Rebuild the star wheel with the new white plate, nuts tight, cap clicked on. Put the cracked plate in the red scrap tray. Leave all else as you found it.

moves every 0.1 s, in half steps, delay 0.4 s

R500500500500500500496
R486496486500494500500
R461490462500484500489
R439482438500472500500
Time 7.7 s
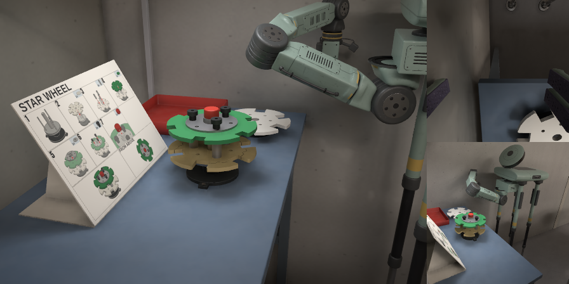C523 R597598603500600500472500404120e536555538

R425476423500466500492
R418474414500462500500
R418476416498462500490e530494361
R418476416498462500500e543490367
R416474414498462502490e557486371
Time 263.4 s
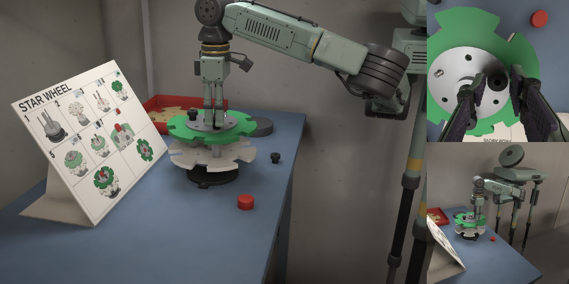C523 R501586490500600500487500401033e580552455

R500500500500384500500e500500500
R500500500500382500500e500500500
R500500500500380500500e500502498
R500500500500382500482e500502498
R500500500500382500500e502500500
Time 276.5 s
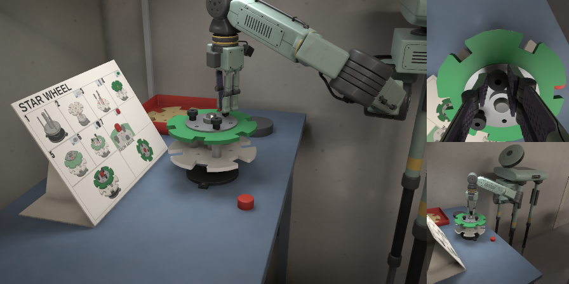C523 R507585511500600500539500408025e573556457

R500504498498620500500e498506500
R500504498498622500500e500502500
R500504498498620500500e498504500
R500504498500618500500e502498498
R500504498500620500500e502496500
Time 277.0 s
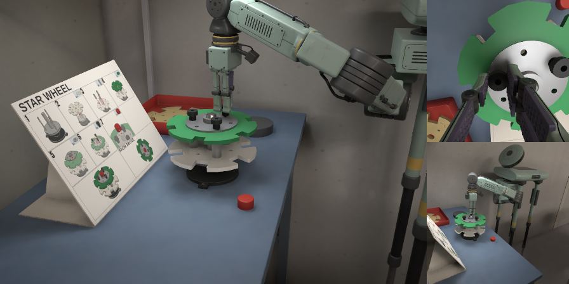C523 R507585511500600500443500418025e573555458

R500504498498622500500e500500500
R500504498498620500500e502498500
R500504498500622500500e498504500
R500504498500622500500e500500500
R500504498498618500500e496506499
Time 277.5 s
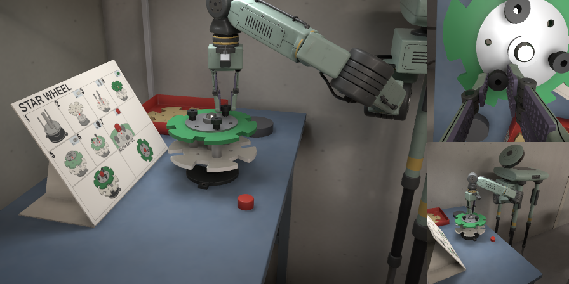C523 R507585511500600500403500526025e573556457

R500504500500620500500e500500500
R500504500500620500500e494510499
R500504500498620500500e486524498
R500504500498606498510e496506499
R500504500500522500508e514478502
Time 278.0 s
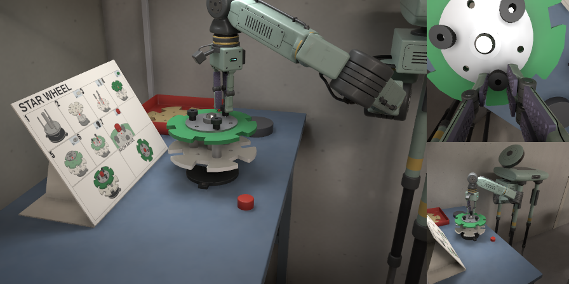C523 R507585511500600500471500596025e573556457

R500502498500432500500e524462504
R500498498500388500500
R500498500500382500500e510480504
R500500500500380500500e506490501
R500500500500382500500e502496500
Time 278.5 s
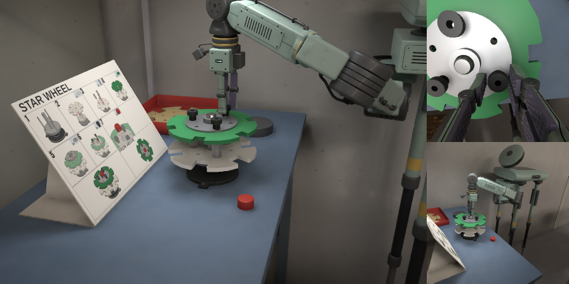C523 R507586511500600500521500598033e574554458

R500500500500382502500e496506499
R500500502500380502500
R500500500500380500500e498500502
R500498500500382500500e496502501
R498500500500382500500e498502500
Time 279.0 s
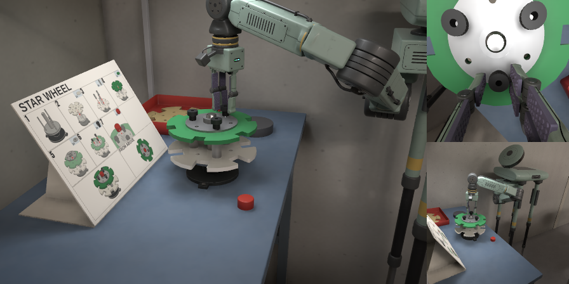C523 R507586511500600500429500570033e576551458

R500500500500382500500e498502500
R500498500500380500500e500500500
R500498500500380500500e500502500
R500500500500380500500e502498500
R500500500500380500500e502498500
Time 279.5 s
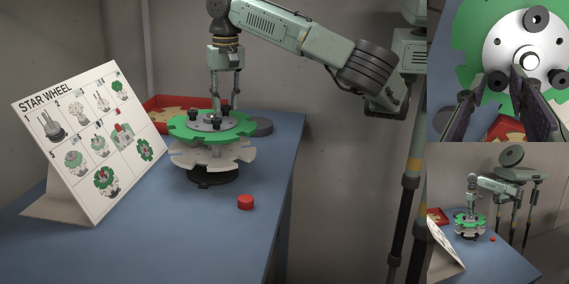C523 R507585511500600500410500457033e575551458

R500500500500380500500e500500500
R500500500500382500500e502500498
R500500500500384500500e500502498
R500500500500380500500e500502498
R500500500500380502500e500502500
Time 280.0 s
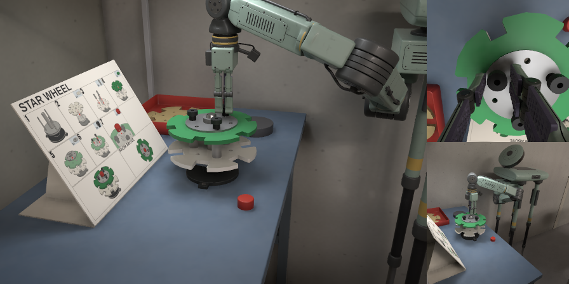C523 R507585511500600500502500400033e575551458

R500500500500382500486e502498500
R500500500500382500500e498504500
R500500500500400500500
R500500500500482500500
R502500498500570500500e489522494
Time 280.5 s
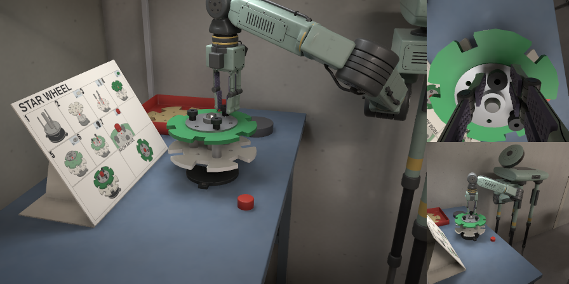C523 R507585511500600500586500448033e575551458

R500500498500612500500e483532493
R500500498500620500500e485528496
R500500498500620500500e498504500
R500500498500618500500e500500500
R500500498500618500500e502496500
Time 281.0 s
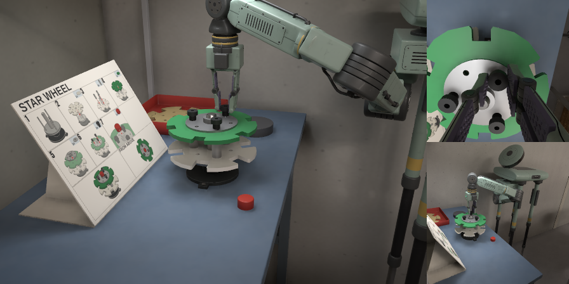C523 R507585511500600500593500463025e574553458

R500500498500620500500e498504500
R500500498500618500500e500500500
R500500498500622500500e500500500
R500500498500620500500e502498500
R500500498500620500500e504494501
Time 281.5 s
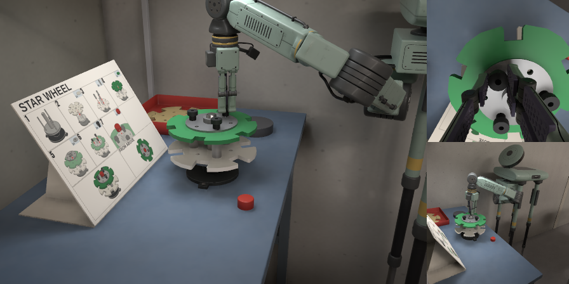C523 R507585511500600500496500400025e572556458

R500500498500620500500e502500498
R500500498500620500500e502496500
R500500498500620500500e500500500
R500500498500620500500e502498500
R500500498500622500500e496506499
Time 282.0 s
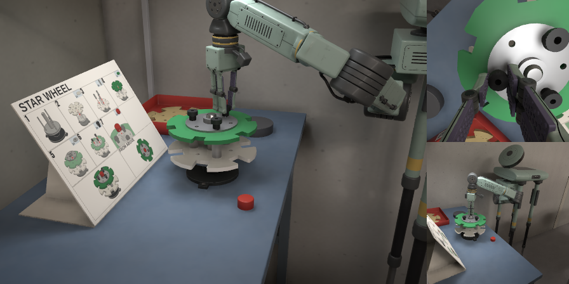C523 R507585511500600500413500450025e573556458

R500500498500620500500e498502500
R500500498500620500500e500498500
R500500500500618500500e500500500
R500500500500620500500e502494502
R500500500500620500500e498504500
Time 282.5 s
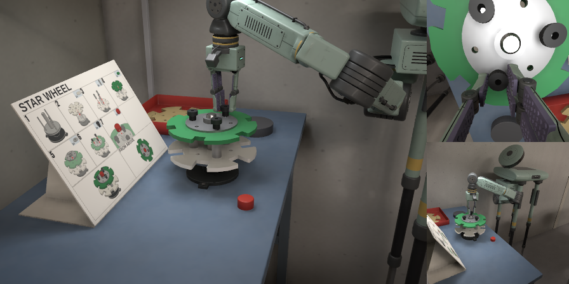C523 R507585511500600500425500566025e573556457

R500500500500620500500e486524498
R500500500500610500500e480532499
R500500500500568500500
R500500500500526500500
hold
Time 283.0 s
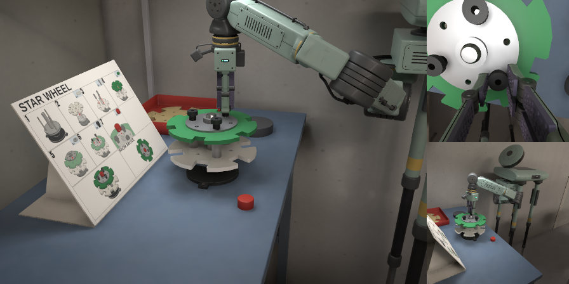C523 R507585511500600500516500599025e573556457

hold
R500500500500450500510e510484500
R500500500500402500508e520466501
R500500500500384500500e524458504
R500500498500384500500e525456506
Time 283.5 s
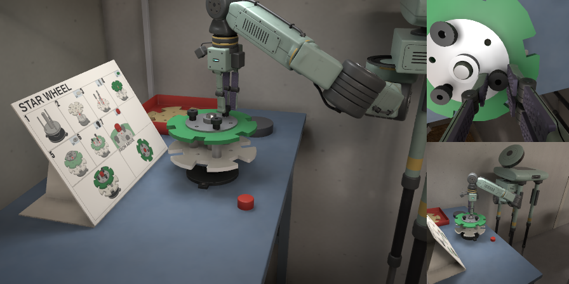C523 R507585511500600501555500583025e570561457

R500500500500382500500e517470505
R500498500500384500500e508488501
R500500500500382500500e500500500
R500500500500384500500
R500500500500382500500e498502500
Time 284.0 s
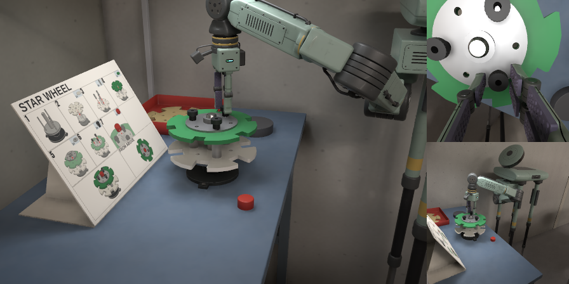C523 R507585511500600500459500591033e575552458

R500500500500384502500e498502500
R500502500500384500500e498504500
R500500500500380500500e498504500
R500498500500382500500e500498502
R500500500500386500500e500498500
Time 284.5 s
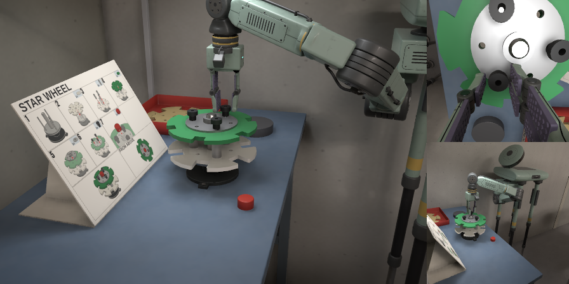C523 R507585511500600500400500505033e576551458

R500500500500382500500e502496500
R500500500500384500500e500500500
R500500500500384500500e498504500
R500500500500382500500e498502500
R500500500500382500500e500500500
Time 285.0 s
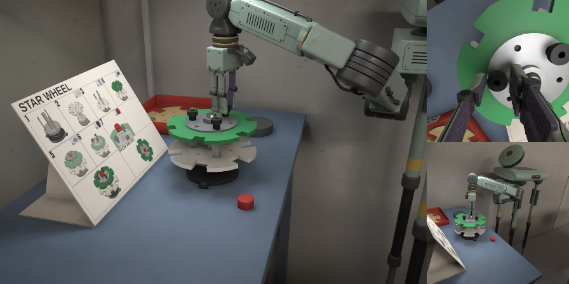C523 R507585511500600500442500418033e575551458

R500500500500382500500e502496500
R500500500500382500500e498504500
R500500500500384500500e500502500
R500500500500386500500e500502500
R500500500500384502486e502496500
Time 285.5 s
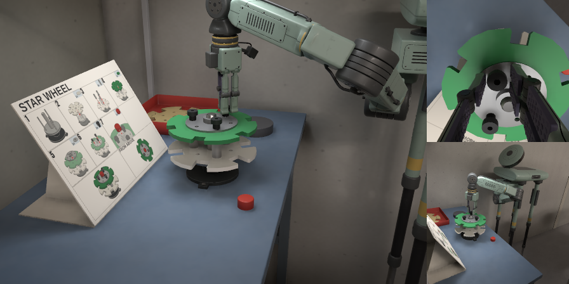C523 R507585511500600500547500412033e575551458

R500500500500384502500e504494501
R500500500500398500500e500498500
R500500500500480500500e496506499
R500500500500570500500
R500500500500608500500e479536495
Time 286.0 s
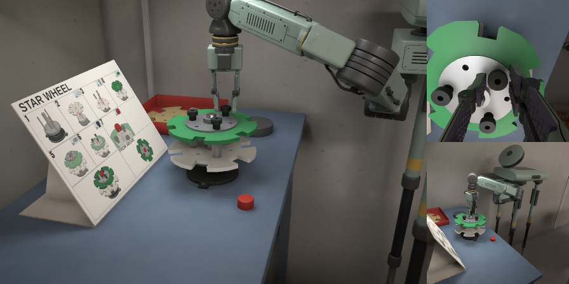C523 R507585511500600500600500501029e576551458

R500500500500618498500e485526496
R502500500500616498500e498502500
R502500500500616500500e498504500
R502500500500616498500e500500500
R502500498498618498500e498500502
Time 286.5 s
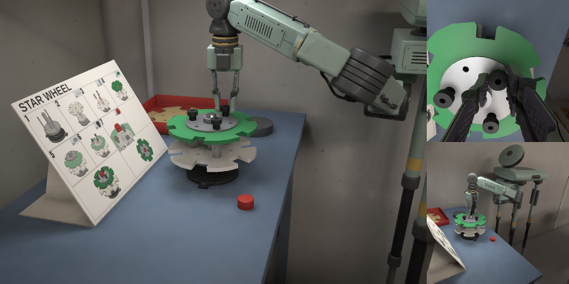C523 R507585511500600500597500475025e573555458

R502500498498618500500e504494501
R502500498498618500500e502498500
R502500498498616498500e502496500
R502500498498618498500e498502500
R502500498498618500500e500500500
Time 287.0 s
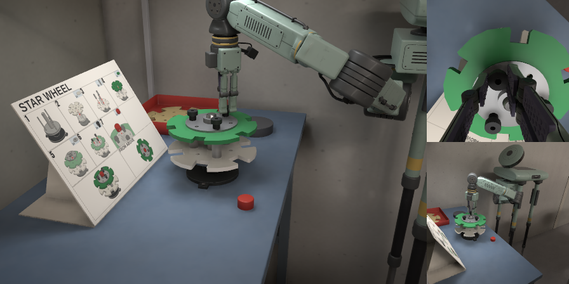C523 R507586511500600500510500401025e573556457

R500500498498618500500e504496501
R500500498498618500500e502498500
R501500496500616500500e504494501
R501500496500616500500e498502500
R500500498498616500500e500500500
